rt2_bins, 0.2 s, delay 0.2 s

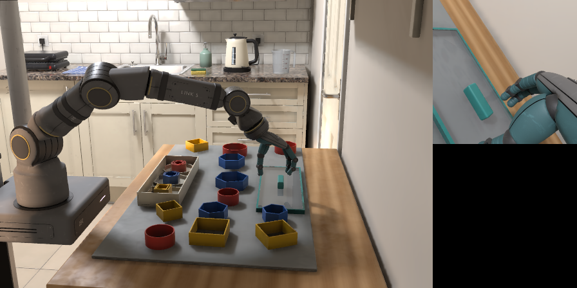R 665 55 71, 0 0 -100, 96 28 0, 60, tips 13 3 105, 18 75 105, 4 76 105. Base. Camera 665 -1110 487, -12 95 -28, 99 12 -1

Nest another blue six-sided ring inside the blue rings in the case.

0 128 128 128 128 128 128 64 128 128 128 128 128 128 128 128 128 129 88 128
